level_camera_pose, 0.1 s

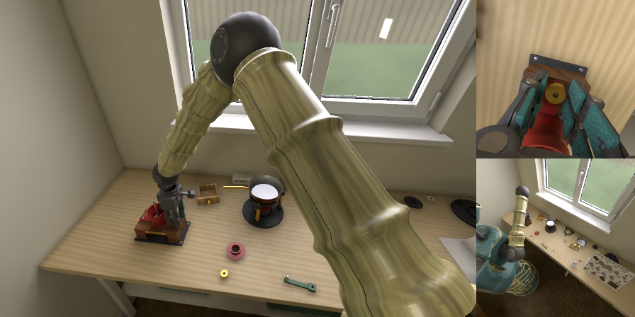R -242 682 544, -3 100 1, -18 1 -98, 30. Base. Camera 785, 0 59 81, 100 0 0
R440670386497600501482501402030 B500500500

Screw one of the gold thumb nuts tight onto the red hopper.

R440671386496600501487501401037
